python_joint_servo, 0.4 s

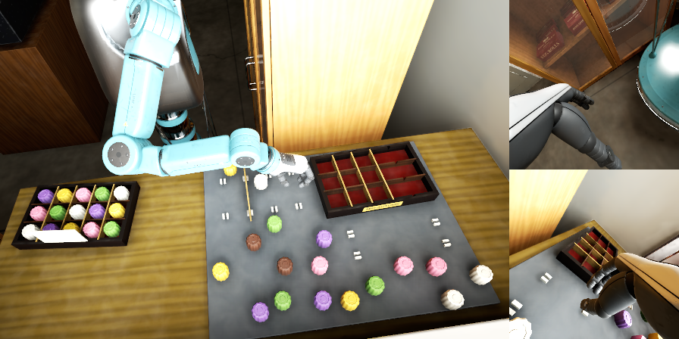R joints -37 35 52 117 60 -61 -8, 284 -547 905, 6 0 -100, 98 -19 6, 21, tips 15 29 125, 22 65 125, 4 65 126. L joints -25 22 -16 54 40 -3 -12, 40 350 493, -34 0 -94, -94 0 34, 96, tips 15 12 123, 21 -106 124, 4 -106 125. Torso joints 340. Base. Camera 78 -991 1642, 13 57 -81, 95 -31 -6
right.servo_j([-0.650, 0.617, 0.900, 2.044, 1.050, -1.058, -0.140])
right.gripper.move(0.021)
right.move_thumb(0.015, 0.029, 0.125)
right.move_index(0.022, 0.065, 0.125)
right.move_middle(0.004, 0.065, 0.126)
left.servo_j([-0.432, 0.388, -0.284, 0.937, 0.696, -0.056, -0.218])
left.gripper.move(0.096)
left.move_thumb(0.015, 0.012, 0.123)
left.move_index(0.021, -0.106, 0.124)
left.move_middle(0.004, -0.106, 0.125)
torso.move(0.340)
base.move(0.000, 0.000, 0.000)

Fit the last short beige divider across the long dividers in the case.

right.servo_j([-0.859, 0.349, 1.025, 2.228, 1.137, -1.020, -0.295])
right.gripper.move(0.022)
right.move_thumb(0.015, 0.028, 0.125)
left.servo_j([-0.432, 0.388, -0.282, 0.939, 0.695, -0.058, -0.218])
